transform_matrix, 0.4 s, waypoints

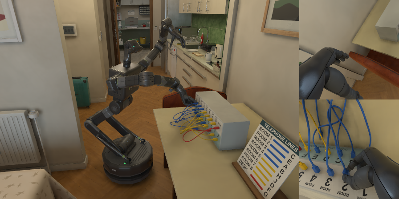R 664 -79 925, 98 -21 -6, -6 2 -100, 0, tips 17 37 124, 16 57 125, 6 45 63, -10 43 56, -22 42 51. L 400 300 1266, 0 0 -100, -100 0 0, 96, tips 15 12 123, 21 -106 124, 4 -106 125, -13 -107 122, -28 -104 102. Base. Camera 905 -1455 1557, -37 84 -40, 92 40 -2
right matrix: -0.209 -0.057 0.976 0.664 -0.978 0.016 -0.208 -0.079 -0.003 -0.998 -0.059 0.925; gripper: 0.000; thumb: 0.017 0.037 0.124; index: 0.016 0.057 0.125; middle: 0.006 0.045 0.063; ring: -0.010 0.043 0.056; little: -0.022 0.042 0.051
left matrix: 0.000 -1.000 -0.002 0.400 -1.000 0.000 -0.001 0.300 0.001 0.002 -1.000 1.266; gripper: 0.096; thumb: 0.015 0.012 0.123; index: 0.021 -0.106 0.124; middle: 0.004 -0.106 0.125; ring: -0.013 -0.107 0.122; little: -0.028 -0.104 0.102
base: 0.000 0.000 0.000

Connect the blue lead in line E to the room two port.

right matrix: -0.219 -0.098 0.971 0.673 -0.975 -0.011 -0.221 -0.072 0.032 -0.995 -0.094 0.928; gripper: 0.001; thumb: 0.021 0.074 0.104; index: 0.024 0.019 0.102
left matrix: 0.000 -1.000 -0.002 0.399 -1.000 0.000 -0.001 0.300 0.001 0.002 -1.000 1.266
